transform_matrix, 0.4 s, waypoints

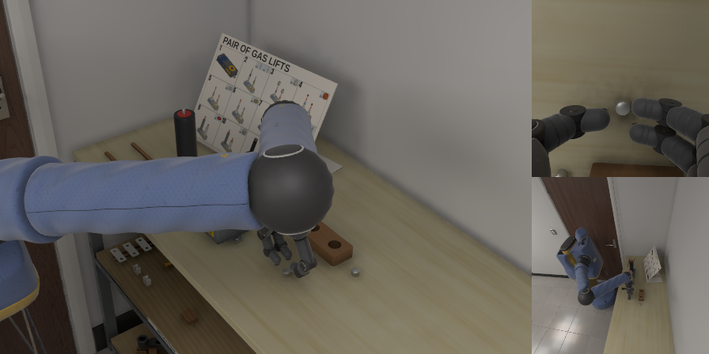R 623 -393 31, 0 0 -100, 4 100 0, 21, tips 0 -23 159, 15 21 160, -15 21 160. Base. Camera -178 -1323 1114, 51 64 -57, 78 -62 0
matrix: -0.999 0.043 -0.002 0.623 0.043 0.999 0.004 -0.393 0.002 0.003 -1.000 0.031; gripper: 0.021; thumb: 0.000 -0.023 0.159; index: 0.015 0.021 0.160; middle: -0.015 0.021 0.160
base: 0.000 0.000 0.000

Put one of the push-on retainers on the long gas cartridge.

matrix: -0.999 0.043 -0.001 0.622 0.043 0.999 0.004 -0.393 0.001 0.004 -1.000 0.004
